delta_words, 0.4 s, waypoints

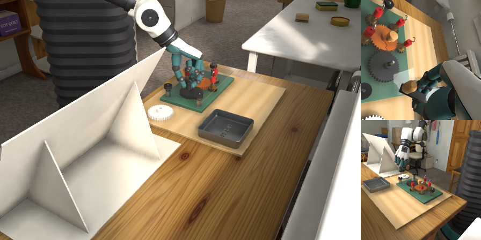R 23 451 864, 4 97 -24, 93 5 36, 7, tips 15 36 123, 23 57 125, 6 60 125, -10 42 56, -22 41 51. Base. Camera 550, 0 56 83, 100 -1 0

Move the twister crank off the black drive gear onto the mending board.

R left 6 down 1 near 45 tipnear 7 cw 16 tipright 3 close 7t502517493i498491497m500492496r500500499l501499501 B500500500
